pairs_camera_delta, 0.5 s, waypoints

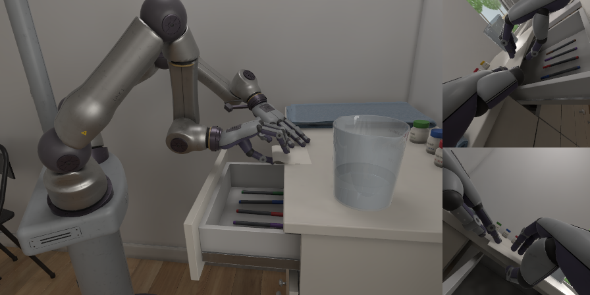R 143 17 788, 78 61 15, 62 -70 -35, 32, tips 17 30 135, 25 77 137, 6 80 137, -15 82 134. L 168 8 934, 27 94 21, -42 -8 90, 52, tips 59 -99 79, 34 -162 102, 5 -173 107, -22 -160 106. Camera 450, -7 -93 -36

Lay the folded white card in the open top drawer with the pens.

R: position x=+1 y=-3 z=+0 rotation rx=+0.1 ry=+0.0 rz=+0.3 grip=-9 thumb thumb_x=+0 thumb_y=+3 thumb_z=+1 index index_x=-1 index_y=-7 index_z=+1 middle middle_x=+0 middle_y=-8 middle_z=+1 ring ring_x=+1 ring_y=-11 ring_z=+0 | L: position x=-2 y=+4 z=+2 rotation rx=+0.9 ry=-0.1 rz=+0.4 grip=-2 thumb thumb_x=+0 thumb_y=+0 thumb_z=+0 index index_x=+0 index_y=+3 index_z=+3 middle middle_x=+0 middle_y=+2 middle_z=+3 ring ring_x=+1 ring_y=+1 ring_z=+0
